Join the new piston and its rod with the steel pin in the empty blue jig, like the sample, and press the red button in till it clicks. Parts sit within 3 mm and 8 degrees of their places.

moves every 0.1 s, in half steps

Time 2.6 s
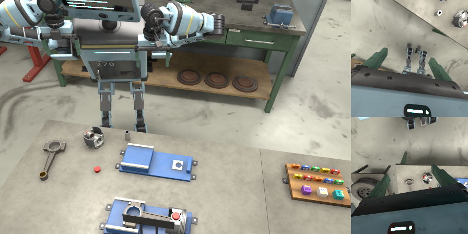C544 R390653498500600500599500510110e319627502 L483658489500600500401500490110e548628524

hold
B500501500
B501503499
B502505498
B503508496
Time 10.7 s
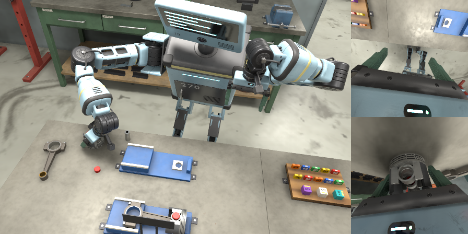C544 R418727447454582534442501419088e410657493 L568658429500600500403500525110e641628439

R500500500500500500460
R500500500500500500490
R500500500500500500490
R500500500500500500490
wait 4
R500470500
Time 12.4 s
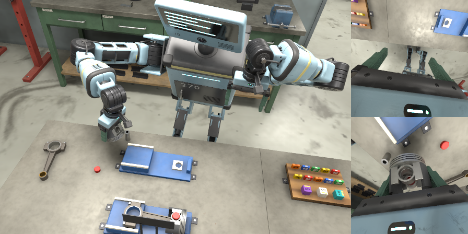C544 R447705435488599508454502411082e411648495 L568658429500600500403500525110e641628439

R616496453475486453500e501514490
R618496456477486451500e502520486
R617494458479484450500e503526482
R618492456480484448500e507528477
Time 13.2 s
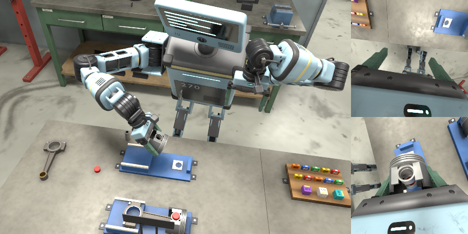C544 R497702417560579487477501403082e415660484 L568658429500600500403500525110e641628439

R613498463488486450500
R597522469490488457500
R578546475493492467500
R548554487498496480500
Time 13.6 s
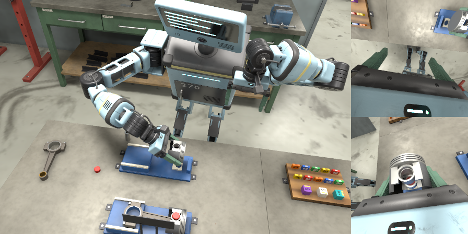C544 R515706411579560488485501401082e422675476 L568658429500600500403500525110e641628439

R523548494
R507530498
hold
hold
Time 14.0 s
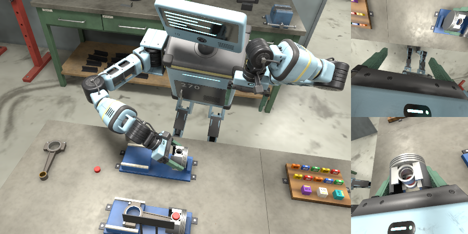C544 R518713411581558488485501401082e423680475 L568658429500600500403500525110e641628439

hold
R501508502
R505518506
R505524506e502506499
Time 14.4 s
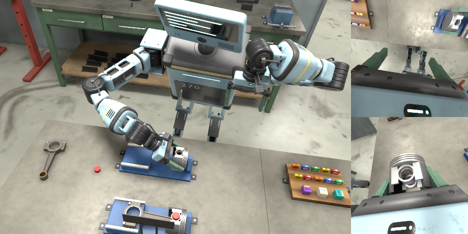C544 R519716411581558488485501401082e423681475 L568658429500600500403500525110e641628439

R503520503
R502516501
R502514501
R500514500
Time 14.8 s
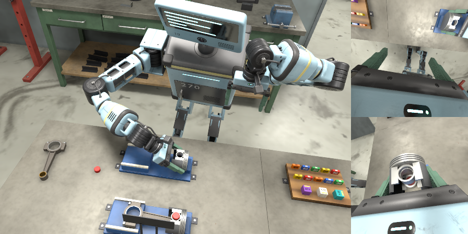C544 R519719412581558488485501401082e424682475 L568658429500600500403500525110e641628439

R500512500
R500506500
hold
hold
R500498500500500500500
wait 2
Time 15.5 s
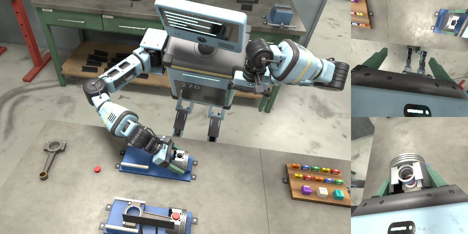C544 R519721411581557488485501401082e424684475 L568658429500600500403500525110e641628439

hold
R500500500500500500525
hold
hold
hold
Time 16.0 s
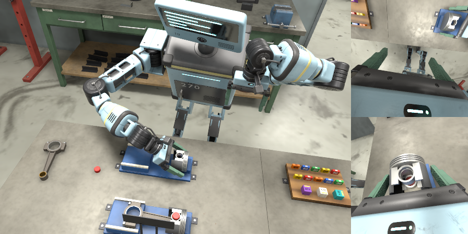C544 R519721411581557488485501401107e424683475 L568658429500600500403500525110e641628439

hold
R491482502
R480458502499500502500
R467434505499502502500
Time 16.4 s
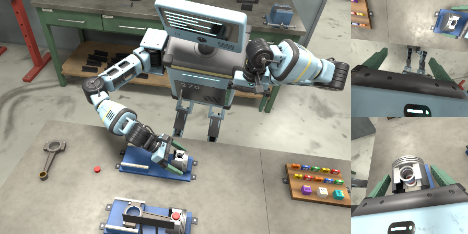C544 R517716412581558488485501401107e422681476 L568658429500600500403500525110e641628439

R454422507501504502495
R432430505502512507500
R413450503501522511493
R399474503503528511500e454460563
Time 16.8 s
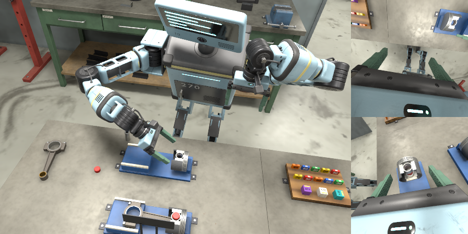C544 R505703413577561483478501402097e415672484 L568658429500600500403500525110e641628439

R392490505506532514495
R392498505508532515500
R391504503508532515496
R388504504508534515500
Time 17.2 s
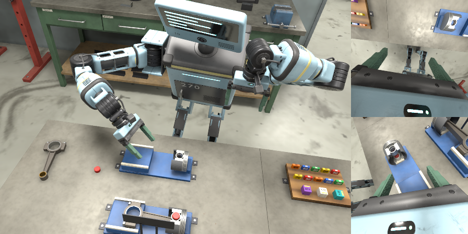C544 R479701414563571467452501412088e406667498 L568658429500600500403500525110e641628439

R390504505508534515495
R389504507510534516500e484482547
R389504507512536514495e485480542
R389502507513536512500
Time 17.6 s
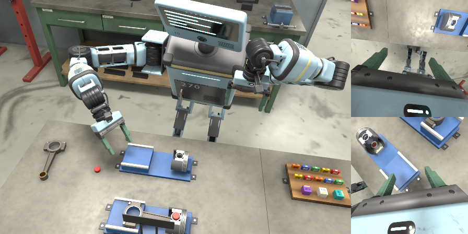C544 R455702415545579458431501428078e403663509 L568658429500600500403500525110e641628439

R389504508513534512496
R389500508513534512500
R390504511514534510495
R393504510514534508500
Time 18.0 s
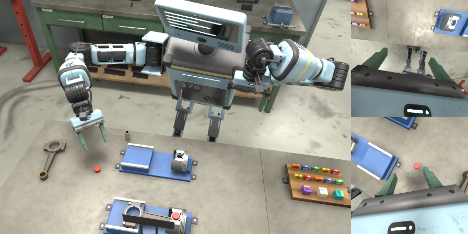C544 R430703417527586457414501448069e401663515 L568658429500600500403500525110e641628439

R390502511514534508495e500490506
R390502511516534509500e501486502
R390502511517534507496
R392504512517534505500
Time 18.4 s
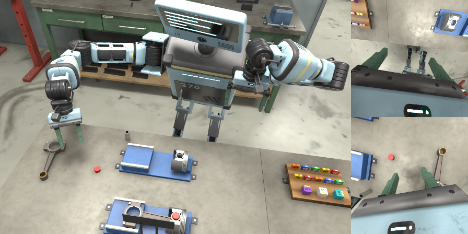C544 R406703419511592463404501472060e401661515 L568658429500600500403500525110e641628439

R394506512517534505496
R402518512515532505500
R411532511514530502500
R443542508508518500500
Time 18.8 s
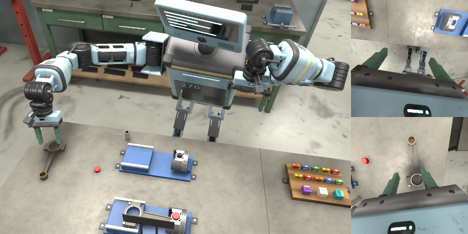C544 R384707422502596473400501497056e402661510 L568658429500600500403500525110e641628439

R479546502504506501500
R498532499
R502512499499500502500
hold
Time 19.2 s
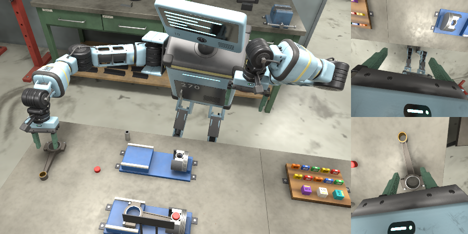C544 R382714422500597475400500499056e402663509 L568658429500600500403500525110e641628439

hold
R500522500
R500546500501500498500
R500552500e500510500
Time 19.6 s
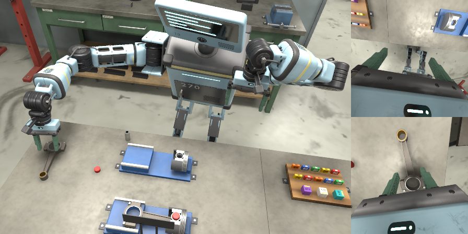C544 R382718422501597475400501500056e402665509 L568658429500600500403500525110e641628439

R500548500
R502542501
R502536501
R500518500498500499500
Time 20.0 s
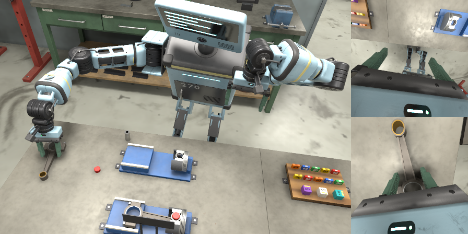C544 R382728422501597475400501500056e402667509 L568658429500600500403500525110e641628439

R500506500
hold
R500500500500500500460
R500500500500500500460
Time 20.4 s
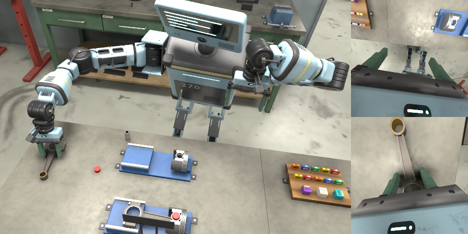C544 R382729422501597474400501500048e402668509 L568658429500600500403500525110e641628439

R500500500500500500460
R500500500500500500467
hold
hold
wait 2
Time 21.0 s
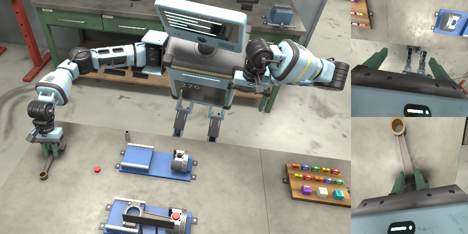C544 R382729422501597474400501499026e402668509 L568658429500600500403500525110e641628439

R500472500
R502444499
R522420496500492500500
R544416499500482500500
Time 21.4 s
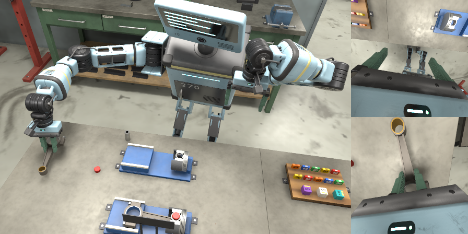C544 R384719422502597475400501497026e402665510 L568658429501600500403500525110e641628439

R570434496500470500500
R593462495500460500500
R604482494500454500500e503490497
R604488494500454500500e503490489
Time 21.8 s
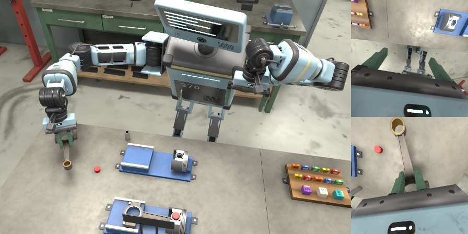C544 R405710421509597476406501465026e402662510 L568658429500600500403500525110e641628439

R606488494501456498500e505494483
R606490494501456498500e508492479
R604492496500454500500e509490476
R606490496500454500500
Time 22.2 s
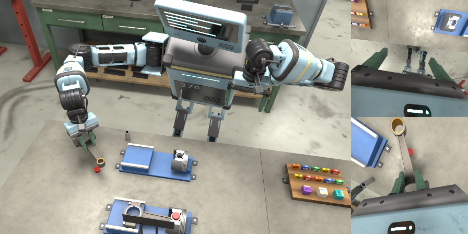C544 R428708420517597481424501435026e404660506 L568658429500600500403500525110e641628439

R606488496500454500500
R604490496500456500500
R604492496500456500500
R604490496501456498500e525490453
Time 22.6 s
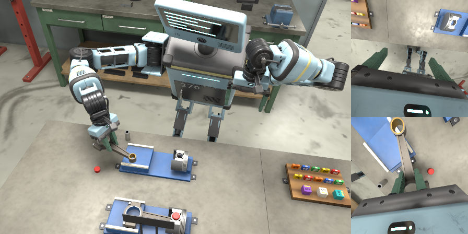C544 R448707419522597487446501416026e408659497 L568658429500600500403500525110e641628439

R603492497501456498500e531486447
R601494497500456500500
R597508498500460500500
R587520497500468500500
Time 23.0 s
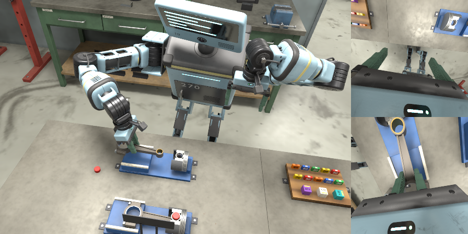C544 R470707418526597495476501403026e415658485 L568658429500600500403500525110e641628439

R557532496500482500500
R528534496
R509522498
hold
